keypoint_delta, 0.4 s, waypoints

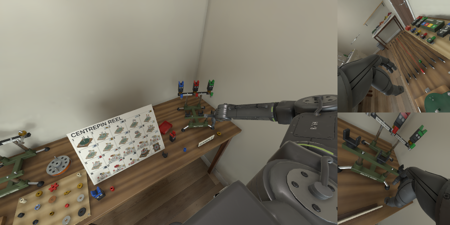R 272 582 527, -1 100 -1, 24 1 97, 24, tips 12 14 104, 12 65 105, 5 36 62, -9 34 55, -18 33 50. L -801 434 -70, 0 100 -1, 82 0 57, 44, tips 12 -11 105, 20 -67 105, 6 -68 105, -8 -34 55, -18 -33 50. Base. Head -30 43. Camera 1544, 0 68 73, 100 0 0

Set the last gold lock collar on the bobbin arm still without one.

R583601520478499510525499493t500500500i500500500m500500500r500500500l500500500 L500500500504500503496500497t500500500i500500500m500500500r500500500l500500500 B500500500 E500500
